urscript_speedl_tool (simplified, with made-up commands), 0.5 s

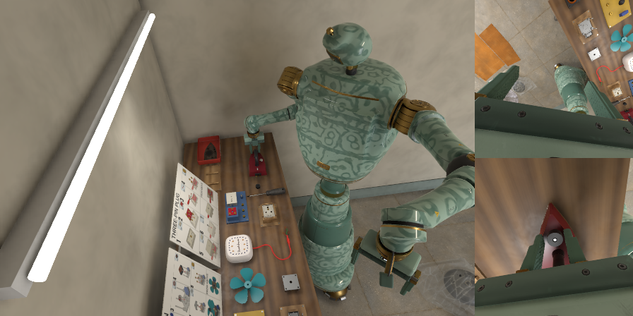R -17 1132 1268, 0 100 1, 100 0 10, 33. L 270 723 323, 0 100 0, -75 0 67, 110. Base. Camera 2037, -7 68 73, 99 11 0

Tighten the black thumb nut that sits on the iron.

right: speedl(in_tool([-0.001, 0.000, 0.000, -0.01, 0.02, -0.45]), a=5)
right: rq_move(178)
left: speedl(in_tool([0.000, 0.000, 0.000, 0.00, 0.00, 0.00]), a=5)
left: rq_move(0)
set_base([0.000, 0.000, 0.000])
